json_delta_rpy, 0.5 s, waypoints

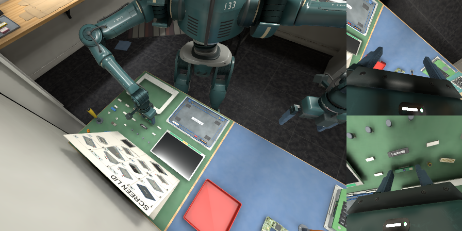R 405 -236 23, 0 0 -100, -40 -91 0, 59. L 437 368 292, 0 0 -100, 0 100 0, 110. Base. Camera 755 20 802, -45 -15 -88, -23 97 -4

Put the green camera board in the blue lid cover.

{"right": {"position": {"x": 0.0, "y": 0.0, "z": -1.0}, "grip": 0.17}}
